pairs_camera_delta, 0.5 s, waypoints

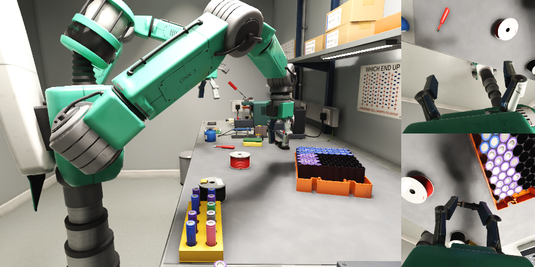R 262 27 846, 3 98 20, 54 15 -83, 43. L 33 -149 1069, 3 98 20, 46 16 -87, 116. Base. Camera 328, -3 -98 -20

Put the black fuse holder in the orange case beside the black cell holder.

R: position x=+79 y=+32 z=-91 rotation rx=-1.1 ry=-33.3 rz=-7.1 grip=-4 | L: position x=+1 y=+0 z=-1 | base forward=+0 left=+0 turn_left=+0.0
